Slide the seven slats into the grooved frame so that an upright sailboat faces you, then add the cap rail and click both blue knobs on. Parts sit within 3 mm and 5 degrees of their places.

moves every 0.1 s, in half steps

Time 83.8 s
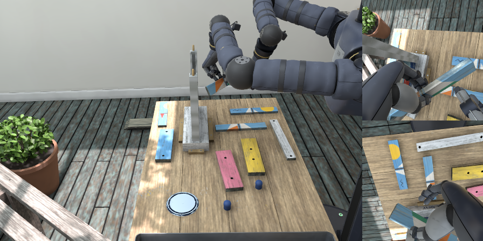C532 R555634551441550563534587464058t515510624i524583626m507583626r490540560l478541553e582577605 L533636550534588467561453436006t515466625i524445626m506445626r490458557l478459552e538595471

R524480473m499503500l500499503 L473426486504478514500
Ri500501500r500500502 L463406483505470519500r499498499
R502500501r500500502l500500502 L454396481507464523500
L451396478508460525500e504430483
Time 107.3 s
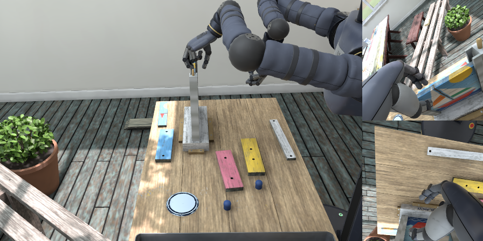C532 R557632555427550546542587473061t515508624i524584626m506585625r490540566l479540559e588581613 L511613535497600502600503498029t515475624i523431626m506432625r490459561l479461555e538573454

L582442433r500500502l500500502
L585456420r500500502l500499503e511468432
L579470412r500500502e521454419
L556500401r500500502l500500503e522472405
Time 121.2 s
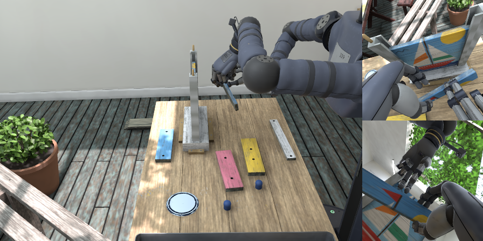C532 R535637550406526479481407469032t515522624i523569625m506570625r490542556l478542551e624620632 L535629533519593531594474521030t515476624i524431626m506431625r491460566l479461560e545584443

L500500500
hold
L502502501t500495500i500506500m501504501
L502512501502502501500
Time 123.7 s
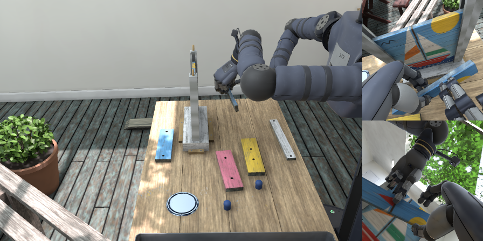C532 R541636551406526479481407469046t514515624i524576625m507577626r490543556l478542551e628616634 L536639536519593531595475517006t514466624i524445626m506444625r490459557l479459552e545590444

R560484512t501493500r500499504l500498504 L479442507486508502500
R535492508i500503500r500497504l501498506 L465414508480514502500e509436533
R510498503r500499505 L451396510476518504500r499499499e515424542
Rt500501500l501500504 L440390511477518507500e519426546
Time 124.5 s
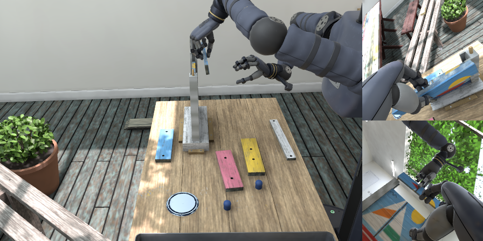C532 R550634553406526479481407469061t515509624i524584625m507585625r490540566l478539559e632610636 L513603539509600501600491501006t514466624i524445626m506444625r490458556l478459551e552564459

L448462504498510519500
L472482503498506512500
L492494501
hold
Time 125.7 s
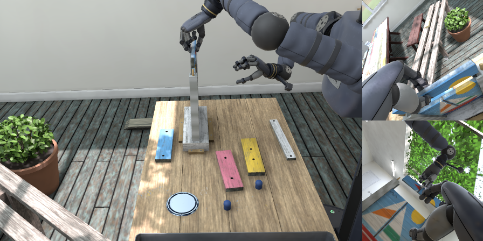C532 R549634553406526479481407469061t515509624i524584625m507585625r490540566l478539559e632610636 L505599539499600499600501497006t514466625i524445626m507444625r490457556l478459551e553563462

L496534502496496502500
L497542500
L498546499
L500544497
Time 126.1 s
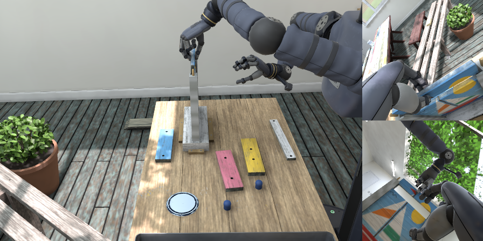C532 R549634553406526479481407469061t515509624i524584625m507585625r490540566l478539559e632610636 L504608540498600497600502499006t515466625i524445626m507445625r490457556l478459551e552567462

L501540498
L500530500e497508497
L502522501
L500510500
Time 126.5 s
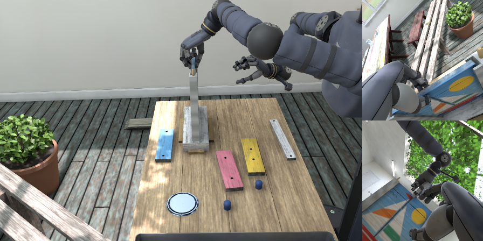C532 R549634553406526479481407469061t515509624i524584625m507585625r490540566l478539559e632610636 L504615539498600497600502499006t515466625i524445626m507445625r490457556l478459551e551569462

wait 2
Lt504480493i497511496
Lt502490497i499505498m499505498
Lt500501500i500499500m500499500
L500500500t500502500i500498500m500498500
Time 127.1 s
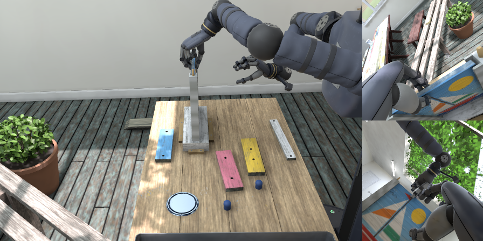C532 R549634553406526479481407469061t515509624i524584625m507585625r490540566l478539559e632610636 L505615539498600497600502499009t514468625i524444626m507443625r490457556l478459551e551570462

L500496500t500503500i500497500m500497500
L500482500t500503500i500496500m500496500
L503464500500502500500t500507500i500489500m500491500r500502502l500501501
L517452495500516500500t500514500i500483500m500484500r500501504l500501503
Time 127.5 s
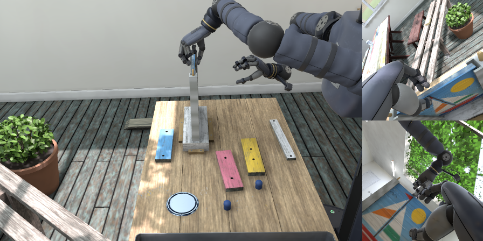C532 R549634553406526479481407469061t515509624i524584625m507585625r490540566l478539559e632610636 L505612540498600497600502498018t514472625i524439626m507439625r490457556l478459551e551568462

L532450492500532500500t501515500i499482499m499482500r500502507l501503504
L547464486500548500500t501510500l501501505
L557480484498560499500r500500504e494494428
L559490484500564497500i500498500r500500502l500500503e494502428
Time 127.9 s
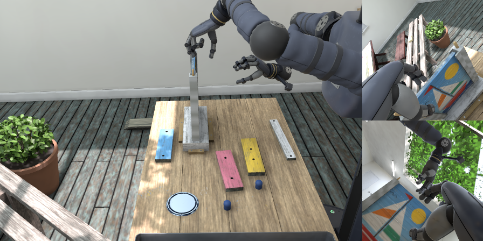C532 R549634553406526479481407469061t515509624i524584625m507585625r490540566l478539559e632610636 L515604537497600497592502461049t515485625i523421625m506421625r490459563l479461557e550565450

L560490486500564497500r500500502
L561494488500564497500l500500502
L561502485500564497500r500500502
L559508484500564497500r500501501
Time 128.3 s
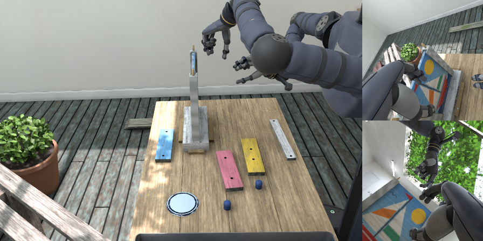C532 R549633553406526479482407469061t515509624i524584625m507585625r490540566l478539559e633610636 L528603534497600498564500423050t515486625i523421625m506421625r490459565l478461559e549569438

L559514484498564499500r500501501
L560520486498564499500l501500501e493538467
L560528486500564497500e494540472
L560534486500564497500e493548479
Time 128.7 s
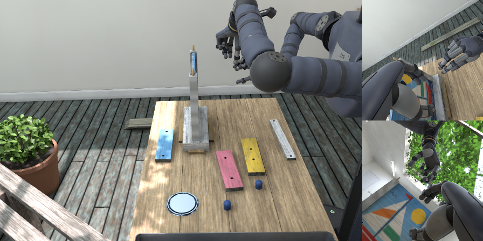C532 R549634553406526479482407469061t515509624i524584625m507585625r490540566l478539559e632610636 L541608531497600499522500403050t515486625i523421625m506421625r490460566l479461560e547577430

L559540484500564497500e494550485
L560546486498564499500
L560552486498564499500
L560560486498564499500
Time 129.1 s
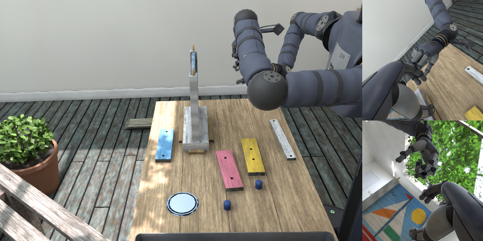C532 R549634553406526479481407469061t515509624i524584625m507585625r490540566l478539559e632610636 L554618528497600499476499403050t515486625i523421625m506421625r490460566l479461560e546588428

L558566485500564497500
L559572484500564497500
L561578485498564499500
L560588486498564499500e502556520
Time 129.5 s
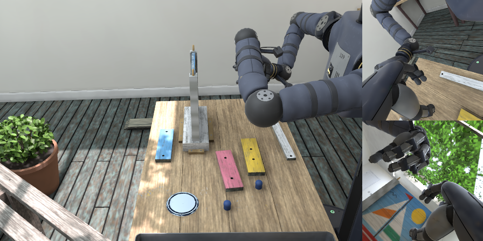C532 R549634553406526479481407469061t515509624i524584625m507585625r490540566l478539559e632610636 L566634524498600500434499425050t515486625i523421625m506421625r490460566l479461560e546602431

L560596486498564499500
L560602486500564500500
L560604486500564500500
L560606486498564499500
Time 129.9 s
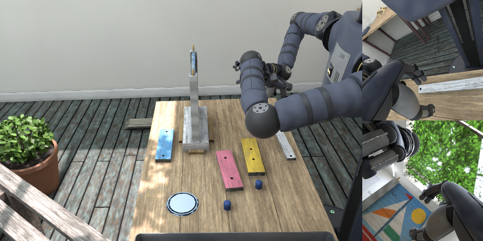C532 R549634553406526479481407469061t515509624i524584625m507585625r490540566l478539559e632610636 L579656521499600500407499463050t515486625i523421625m506421625r490460566l479461560e547615437

L557606487498562499500e513550541
L548602488500552497500
L536594490500540500500
L521572493500524500500
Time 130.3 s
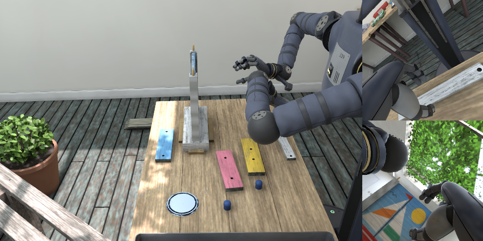C532 R549634553406526479481407469061t515509624i524584625m507585625r490540566l478539559e632610636 L588677519500600500400500497050t515486625i523421625m506421625r490460566l479461560e551625445

L508548496
L500524500
L500508500
hold
hold
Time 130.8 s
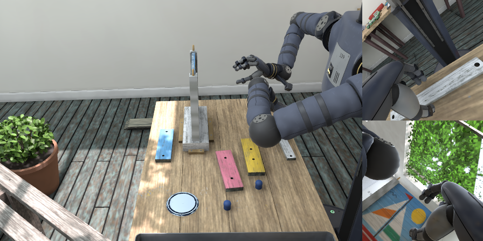C532 R549634553406526479481407469061t515509624i524584625m507585625r490540566l478539559e632610636 L589682519500600500400500499050t515486625i523421625m506421625r490460566l479461560e552629446

L500510500t500496500i500504500m500504500
L497522500t500495500i500505500m500505500
L497524500t500495500i500505500m500505500
L499520502t500495500i500505500m500505500
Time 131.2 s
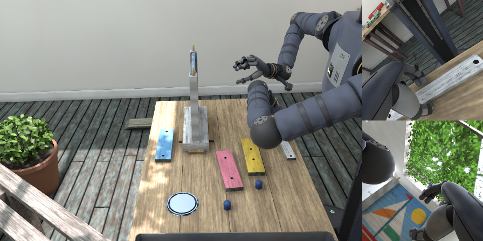C532 R549634553406526479481407469061t515509624i524584625m507585625r490540566l478539559e632610636 L589685519500600500400500499041t515482625i523425625m506425625r490460566l479461560e553630446

L500512500t500495500i500505500m500505500
Lt500495500i500505500m500505500
Lt500495500i500505500m500505500
Lt500494499i500505500m500505500
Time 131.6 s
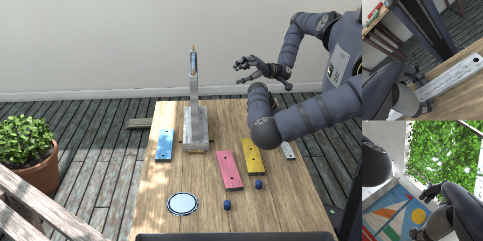C532 R549634553406526479481407469061t515509624i524584625m507585625r490540566l478539559e632610636 L588686519500600500400500499031t515478625i524431625m506431625r490460566l479461560e553631446

Lt500493499i500505500m500505500
Li500502499m500502499
Lt501484496i499507498m500506497r500499498l500500498
Lt502474492i499511496m499510495r500500497
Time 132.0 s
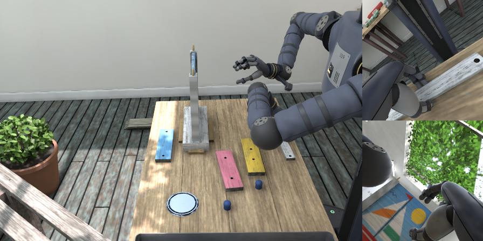C532 R549634553406526479481407469061t515509624i524584625m507585625r490540566l478539559e632610636 L588686519500600500400500499027t515476625i524433625m506433625r490460565l479461559e553631446

L500498500t503471490i498513496m499512495l501500497
L500484500i498514496m499513495r500500497
L500466500500498500500r500500497l501500497
L494442501500490500500r500500497e486470492
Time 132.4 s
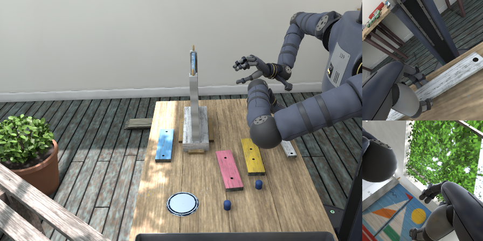C532 R549634553406526479481407469061t515509624i524584625m507585625r490540566l478539559e632610636 L588682519500600500400500497026t515474624i523433625m506433625r490460562l479461556e553630445

L488422503500480500500t502473491r500500497l500500498e483460483
L474418507500464500500r500500497l500500498e483460471
L461422510500446500500e487466459
L456426511500438500500r500499498l500499498e491466454
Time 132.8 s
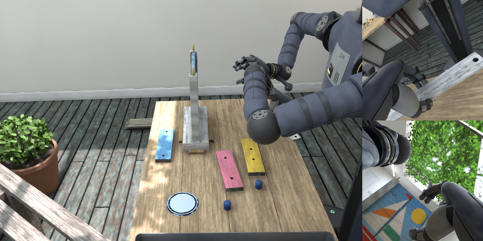C532 R549634553406526479481407469061t515509624i524584625m507585625r490540566l478539559e632610636 L582665521499600500406499467026t515474624i523433625m506433625r490460559l479461553e549622440

L456428511501436498500e492464455
L456432511501436498500
L456432511500438500500r499499499l500499499
L456430513500438500500
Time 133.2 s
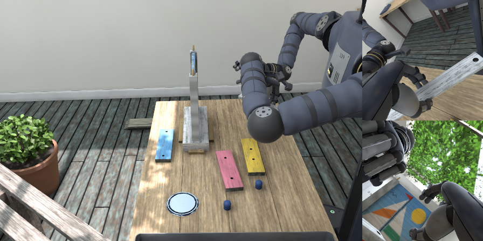C532 R549634553406526479481407469061t515509624i524584625m507585625r490540566l478539559e632610636 L573650523500600500430500428026t515474624i523433625m506433625r490459557l478459552e548614431

L457430512500436500500
L456430511500436500500r500499499l500499499
L456430511500436500500
L457430512500436500500e496436489
